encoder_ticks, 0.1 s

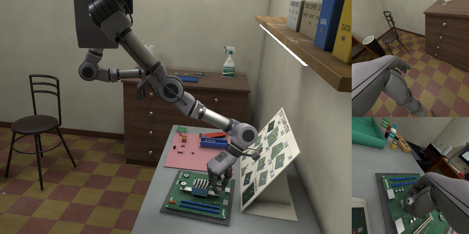R joints 36 10 30 -9 -99 153, 434 -443 53, 0 0 -100, -94 -35 0, 6, tips 15 31 124, 22 61 126, 5 45 63, -12 43 56, -28 41 51. L joints -29 -2 123 -27 -100 139, 219 359 139, 39 3 -92, 69 -67 27, 96, tips 15 12 123, 26 -105 124, 5 -106 125, -16 -106 122, -40 -102 103. Torso joints 618. Base. Camera 143 -1356 713, 12 92 -38, 99 -11 4
2454,2162,2387,1948,922,3784,6,15,31,124,22,61,126,5,45,63,-12,43,56,-28,41,51,1718,2027,3449,1740,916,3635,96,15,12,123,26,-105,124,5,-106,125,-16,-106,122,-40,-102,103,618,0,0,2048

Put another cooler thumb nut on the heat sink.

2454,2161,2386,1949,924,3785,8,15,30,124,22,61,126,5,44,64,-12,42,56,-28,41,51,1718,2028,3449,1740,915,3635,96,15,12,123,26,-105,124,5,-106,125,-16,-106,122,-40,-102,103,617,0,0,2048
